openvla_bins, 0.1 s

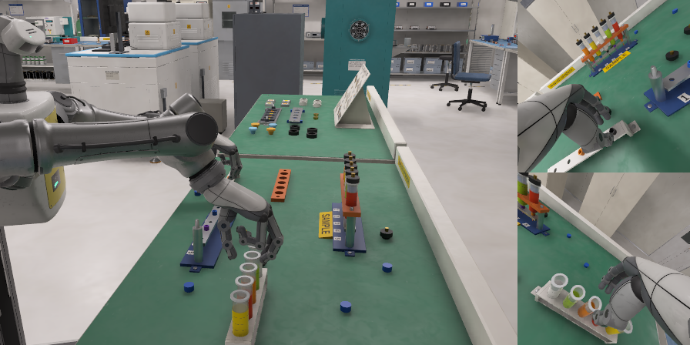R -18 142 855, 0 94 33, 99 4 -13, 41, tips 14 22 134, 26 79 135, 6 79 135, -11 44 71. L -108 14 1454, 0 95 32, -99 -4 13, 24, tips 15 -31 134, 26 -71 136, 7 -71 135, -11 -44 71. Base. Camera 567, 0 -94 -33

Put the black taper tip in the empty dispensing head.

128 128 128 128 128 128 101 128 128 128 128 128 128 128 128 128 128 128 128 128 132 129 129 128 128 60 128 128 128 128 128 128 128 128 128 128 128 128 128 128 128
